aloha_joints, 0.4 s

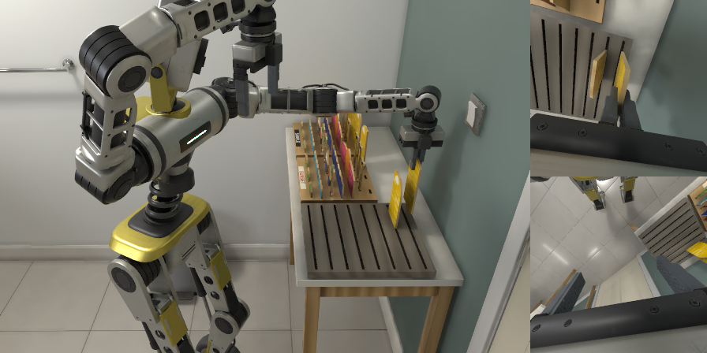R joints 155 11 -102 84 -27 100 -109, 279 1 558, 0 0 -100, 0 100 0, 110. L joints 71 49 -50 51 64 -101 -66, 533 478 217, 0 0 -100, 88 48 0, 5. Torso joints 459. Base. Camera 711 -759 927, -41 74 -54, 88 48 -1
[1.244, 0.847, -0.866, 0.883, 1.109, -1.771, -1.158, 0.05, 2.701, 0.198, -1.785, 1.462, -0.480, 1.750, -1.900, 1.00, 0.459, 0.000, 0.000, 0.000]

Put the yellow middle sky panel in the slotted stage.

[1.195, 1.013, -0.821, 0.843, 1.136, -1.747, -1.354, 0.00, 2.702, 0.198, -1.784, 1.463, -0.479, 1.750, -1.899, 1.00, 0.459, 0.000, 0.000, 0.000]
